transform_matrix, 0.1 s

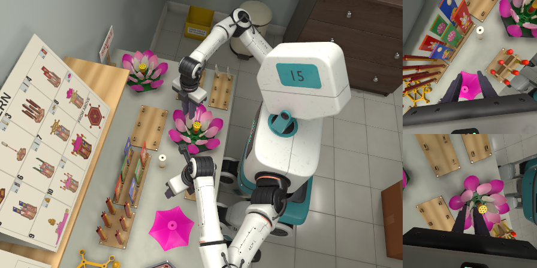R 393 -72 120, -10 5 -99, -91 41 11, 20. L 346 260 148, 24 0 -97, -63 -76 -16, 46. Base. Camera 286 651 1265, 3 -49 -87, -96 -27 12
right matrix: -0.413 -0.905 -0.097 0.393 -0.911 0.410 0.050 -0.072 -0.006 0.109 -0.994 0.120; gripper: 0.020
left matrix: 0.740 -0.626 0.244 0.346 -0.646 -0.763 0.000 0.260 0.186 -0.158 -0.970 0.148; gripper: 0.046
base: 0.000 0.000 0.000

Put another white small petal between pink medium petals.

right matrix: -0.376 -0.921 -0.103 0.390 -0.927 0.374 0.044 -0.097 -0.002 0.112 -0.994 0.154; gripper: 0.023
left matrix: 0.740 -0.626 0.244 0.346 -0.646 -0.763 0.000 0.260 0.187 -0.158 -0.970 0.148
